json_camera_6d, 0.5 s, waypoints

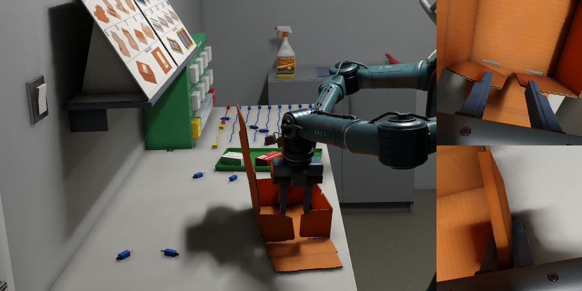R 160 137 1826, -40 89 23, -6 -27 96, 9. L 175 144 1580, 0 91 41, 100 -2 6, 43. Base. Camera 667, -6 -96 -28
{"right": {"position": [0.160, 0.137, 1.826], "rotation": [-0.916, -0.367, -0.163, -0.061, -0.273, 0.960], "gripper": 0.009}, "left": {"position": [0.175, 0.144, 1.580], "rotation": [-0.060, -0.406, 0.912, 0.998, -0.023, 0.056], "gripper": 0.043}, "base": [0.000, 0.000, 0.000]}

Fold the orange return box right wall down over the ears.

{"right": {"position": [0.157, 0.159, 1.831], "rotation": [-0.893, -0.414, -0.176, -0.059, -0.280, 0.958], "gripper": 0.000}, "left": {"position": [0.177, 0.156, 1.583], "rotation": [-0.068, -0.401, 0.914, 0.997, -0.053, 0.051], "gripper": 0.045}, "base": [0.000, 0.000, 0.001]}
